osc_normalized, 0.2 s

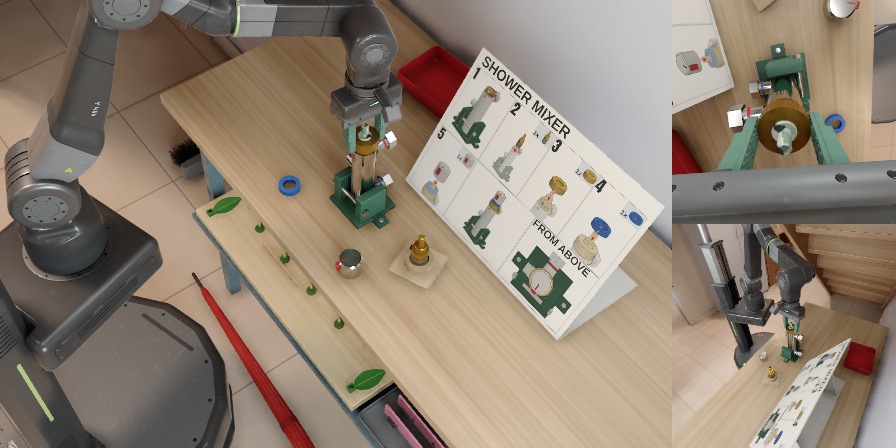R 448 -391 186, 0 0 -100, -92 39 0, 48. Camera -406 -968 1368, 47 35 -81, 60 -80 0

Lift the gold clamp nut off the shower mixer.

[-0.001, -0.003, 0.011, 0.001, 0.002, 0.686, 0.31]
